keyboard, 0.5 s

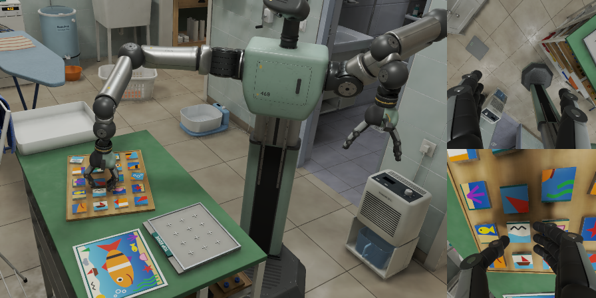R -385 951 1298, -11 99 -2, 96 11 25, 40, tips 0 -30 145, 23 28 146, 0 28 146, -23 28 146. L 492 621 1107, 0 100 0, -98 0 20, 126, tips 0 76 145, 23 -74 147, 0 -74 147, -23 -74 147. Base. Camera 1003, 4 51 86, 100 -7 0

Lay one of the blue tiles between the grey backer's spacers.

R> a3 f18 s2 x1
